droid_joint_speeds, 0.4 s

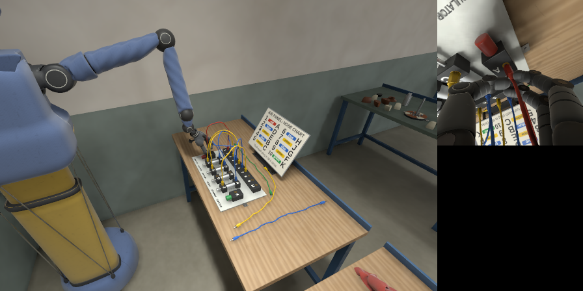R joints -11 106 -98 106 20 -33 122, -44 -979 931, 0 -55 -83, 82 -47 31, 0, tips 0 -11 159, 15 14 161, -15 -1 156. Torso joints 924. Base. Camera -1248 -524 1847, 76 -33 -57, -41 -91 -2

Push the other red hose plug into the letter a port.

[0.01, -0.04, 0.01, -0.05, -0.02, 0.01, 0.01, 1.00, 0.000, 0.000, 0.000, 0.000, 0.000, 0.000, 0.000, 0.000, 0.000, -0.001, 0.000, 0.000, 0.000]
